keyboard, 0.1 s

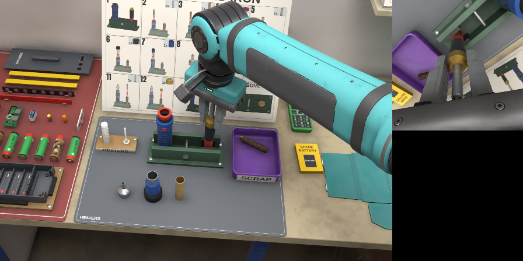R 65 689 602, 0 100 0, -85 0 53, 23. Camera 814, 4 77 64, 100 -5 0

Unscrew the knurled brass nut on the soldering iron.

> q12 x9
